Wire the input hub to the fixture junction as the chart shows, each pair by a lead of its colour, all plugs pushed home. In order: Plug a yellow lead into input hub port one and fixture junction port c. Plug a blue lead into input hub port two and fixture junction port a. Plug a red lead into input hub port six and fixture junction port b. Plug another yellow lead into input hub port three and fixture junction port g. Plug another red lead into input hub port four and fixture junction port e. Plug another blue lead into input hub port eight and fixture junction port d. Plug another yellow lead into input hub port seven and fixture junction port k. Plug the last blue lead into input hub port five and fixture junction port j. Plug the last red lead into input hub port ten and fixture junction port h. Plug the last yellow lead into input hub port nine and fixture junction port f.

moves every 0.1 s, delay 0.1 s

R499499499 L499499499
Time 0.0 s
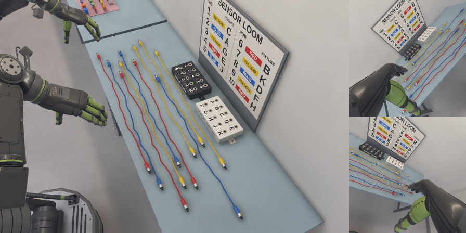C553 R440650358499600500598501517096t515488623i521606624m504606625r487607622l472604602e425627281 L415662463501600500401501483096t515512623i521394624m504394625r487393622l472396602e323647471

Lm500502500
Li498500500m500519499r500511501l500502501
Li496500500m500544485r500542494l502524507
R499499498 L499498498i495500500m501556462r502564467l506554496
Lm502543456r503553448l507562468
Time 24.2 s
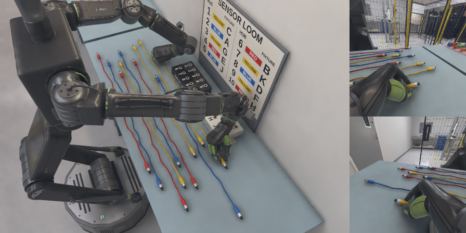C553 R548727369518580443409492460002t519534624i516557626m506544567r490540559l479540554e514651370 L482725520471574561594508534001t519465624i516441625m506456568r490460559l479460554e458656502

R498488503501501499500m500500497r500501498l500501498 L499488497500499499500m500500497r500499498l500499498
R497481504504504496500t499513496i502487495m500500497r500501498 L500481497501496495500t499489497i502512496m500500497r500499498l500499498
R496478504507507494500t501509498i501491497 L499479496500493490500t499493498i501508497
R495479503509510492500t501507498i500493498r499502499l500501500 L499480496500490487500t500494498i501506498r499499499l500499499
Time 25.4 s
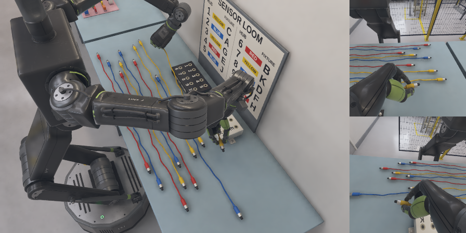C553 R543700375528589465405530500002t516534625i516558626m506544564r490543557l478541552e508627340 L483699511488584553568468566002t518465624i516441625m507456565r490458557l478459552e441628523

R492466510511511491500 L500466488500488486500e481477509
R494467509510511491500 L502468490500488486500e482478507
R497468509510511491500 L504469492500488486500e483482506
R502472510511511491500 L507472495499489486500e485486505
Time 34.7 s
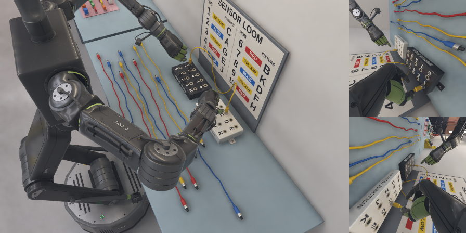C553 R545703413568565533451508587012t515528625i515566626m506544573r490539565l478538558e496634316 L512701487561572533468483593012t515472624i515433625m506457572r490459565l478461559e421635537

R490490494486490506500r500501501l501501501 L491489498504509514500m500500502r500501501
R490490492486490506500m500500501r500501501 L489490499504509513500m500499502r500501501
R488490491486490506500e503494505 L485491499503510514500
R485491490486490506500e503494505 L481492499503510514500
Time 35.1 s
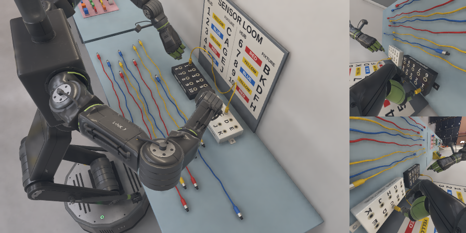C553 R540700409557577528437520575012t515528625i515566626m506543574r490540566l479539559e496633316 L507697487549582530486473595012t515472624i515434625m506457574r490460566l479461560e424625534

R482492487486491506500 L477492499503510514500
R481492484485491506500 L473493500504510514500
R478493480485490506500 L469493501504510514500
R476493478486490506500 L466493502504510514500e496494500
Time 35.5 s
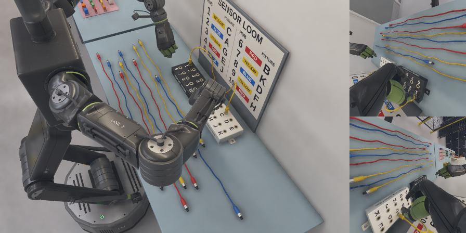C553 R532697401547587518425528559012t515528625i515566626m506543574r490540566l479539559e496630316 L496695486536589528508467594012t515472624i515434625m506456574r490460566l479461560e423623534

R474494476486491506500 L462494503504510514500e493492501
R473495474485491506500 L459495503504509514500e492494502
R471495472485490506500e496501495 L457496503504509514500e491495503
R470495471486490506500 L456496504504510514500e490495503
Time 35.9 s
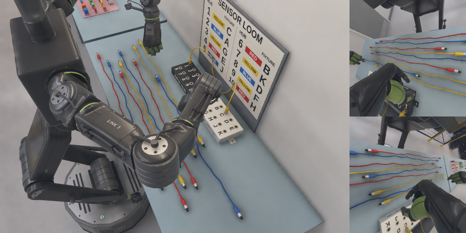C553 R520695389537593505415532541012t515528625i515566626m506543574r490540566l479539559e493629314 L478693488522593529529465589012t515472624i515434625m506456574r490460566l479461560e419620535

R470497471486490506500 L455497505504510514500e490496503
R470497471485490506500 L454497504504509514500e490497503
R470498471485491506500 L455498504504509514500e492497502
R470499472485491506500 L456500504504509514500e494498501
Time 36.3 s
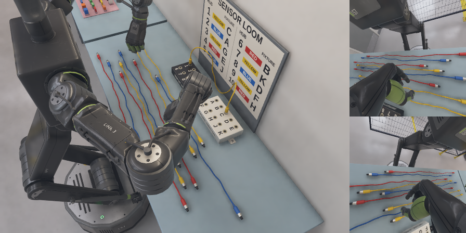C553 R507694376530595490407531521012t515528625i515566626m506543574r490540566l479539559e491629311 L458692489507594533548468581012t515472624i515434625m506456574r490460566l479461560e414619536

R472501473486490507500 L458501504504509514500
R475502476486491507500 L462503504504510514500
R477504478485491506500 L466505504505510514500
R480506481485490506500 L470506503505510513500
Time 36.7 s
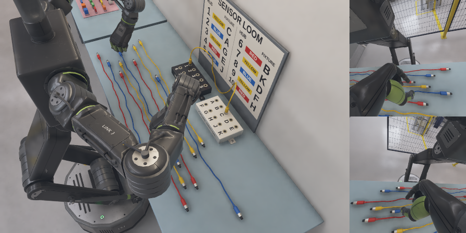C553 R496695364523594473403524501012t515528625i515566626m506543574r490540566l479539559e491630311 L441693491493592539566475571012t515472624i515434625m506456574r490460566l479461560e414619537

R484509483486490506500 L475509503504510514500e515502496
R487511486486491506500 L479511503504509514500e520503493
R489513489486490506500 L483514502504509514500
R491515492486490506500e520498526 L487516502504510513500
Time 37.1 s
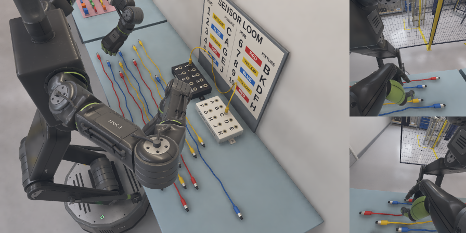C553 R490700357520588457403513481012t515528625i515566626m506543574r490540566l479539559e497630317 L431698493480586546580487559012t515472624i515434625m506456574r490460566l479461560e422621534

R494517494486491505500e522500532 L491518502504510513500
R496520495486490505500e523505536 L492520502504510514500
R498523496487490506500 L495523502503510513500
R499525497488492505500 L496525502503509511500
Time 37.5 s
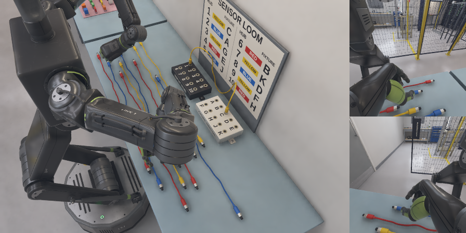C553 R489708354521579442406499465012t515528625i515566626m506543574r490540566l479539559e506632332 L428707494471578555589501545012t515472624i515434625m506456574r490460566l479461560e436629528

R499524497492494503500 L496524502502506508500e516529492
R499521497496496502500 L496521502501504505500e507529497
R499516497498499501500 L497517502e501521501
R499511498499500500500e501511502 L497512502e501511500
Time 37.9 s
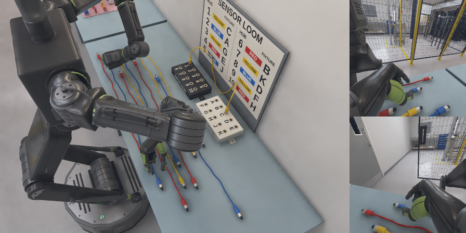C553 R489718352521574436409492460012t515528625i515566626m506543574r490540566l479539559e510639340 L427717495468574559592508539012t515472624i515434625m506456574r490460566l479461560e440641526

R499505499e500508499 L499506501501500500500e502504498
hold
R500499500
hold
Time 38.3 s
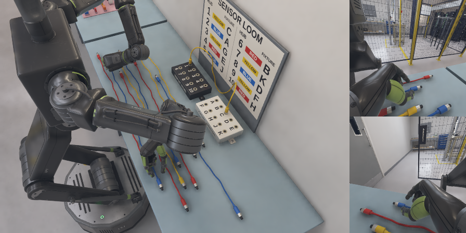C553 R489720352522574436409492460012t515528625i515566626m506543574r490540566l479539559e510641340 L427718496468574559591508540012t515472624i515434625m506456574r490460566l479461560e441642525

hold
hold
R499501495 L495501504
R500504490500499500500 L493504508499500499500
R500508489e497508489 L493508508
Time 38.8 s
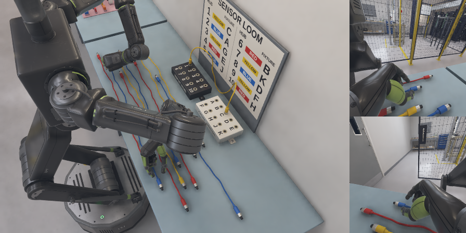C553 R489720351522574436409492460012t515528625i515566626m506543574r490540566l479539559e510641338 L426719497468574559592508539012t515472624i515434625m506456574r490460566l479461560e439642527

R500511491e498507494 L494511507e492511506
R500511495e498512494 L496512504500499500500e493514505
R500510499 L498511502e495515503
R499509500 L499509500
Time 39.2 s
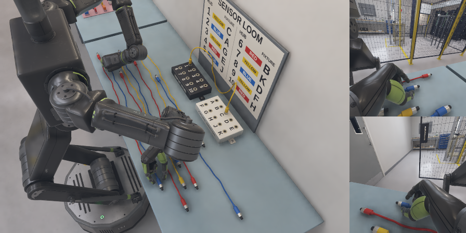C553 R489725348522574437409492459012t515528625i515566626m506543574r490540566l479539559e509646336 L424724499468575558591508540012t515472624i515434625m506456574r490460566l479461560e436648529

R500508499l499500501 L499506500
L499503499
Lt497501501
R500506498 Lt496501501
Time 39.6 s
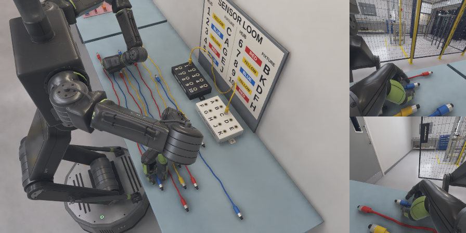C553 R489726348521576438409491459011t517529625i515566626m506543574r490540566l480539559e508646335 L424726499468574559591508540011t518471624i515434625m506456574r490460566l479461560e437649529

Rt498499500 Lt495501501
Rt497499500 Lt494502501
R500504498
R500502498t497504500i500494500 Lt495496500i500505500
Rt498504500 Lt496495500
Rt498505500i500494500 Li500505500
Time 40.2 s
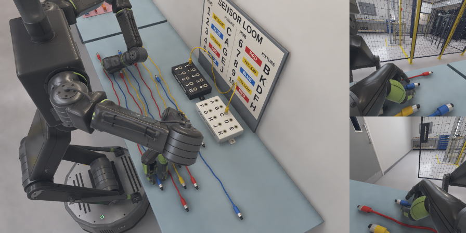C553 R490726348521576438409492459009t516530625i515564626m506543574r490540566l479539559e508646335 L424726499468574559591507540009t518470625i515436625m506456574r490460566l479461560e437649529

Rt499505500i501494500 Lt497494499i501505500
Rt499505500i500494500 Lt496494499i500505500
Rt499501499i500497499 Li501505500
R499503498498500499500t500506498i501493497m500500499r500500499l500500499 Lt496497499i500504499
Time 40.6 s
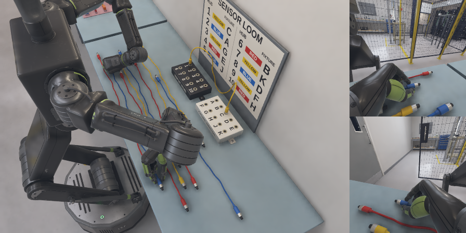C553 R490726348521575438409492459003t516533625i515559627m506544574r490540566l479539559e508646335 L424726499468574559591507540003t519466625i515440626m506456574r490460566l479461560e436649529

Rt500511496i502488495m500500497r500500497l500500497 Lt497491497i502509497m500500498r500500498l500499498
Rt501515495i503486495 Lt497486495i502514495m500500497r500500497l501500497
Rt501515495i502487495m500500497r500500497l500500497 Lt497485495i502513495
Rt501515495m500500497r500500497l500500498 Lt497485495i502514495m500500497r500500497l501500497
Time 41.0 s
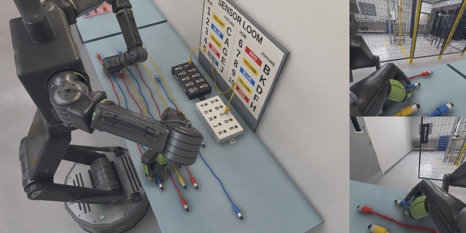C553 R489726348521576438409491459001t516534624i517557625m506544572r490540564l480539557e508646335 L424726499468574559591508540001t519465624i516442626m506456572r490460564l479461558e436649529

Rm500500497l500500498 Lm500500497r500500497
Rm500500497r500500497l500500498 Lm500500497l500500497
Rm500500497r500500497l500500498 Lm500500497r500500497l500500498
hold
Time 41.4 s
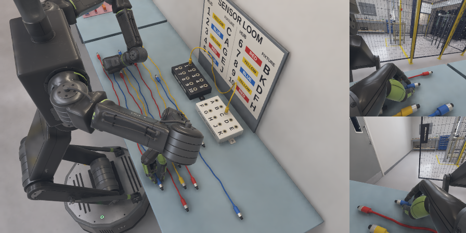C553 R489726348521575438409491459001t516535624i516557625m506544568r491540560l480539554e508646336 L424726499468574559591508540001t519465624i516442625m506456569r490460561l479461555e436649529

Rt500513496i502486495m500500497r499501498l499501499 Lm500500497r500499497l500499498
hold
Rm500500497r499501498
R499499499t501513496m500500497r500501499l500501499 L499498499m500500497r500499498l500499499
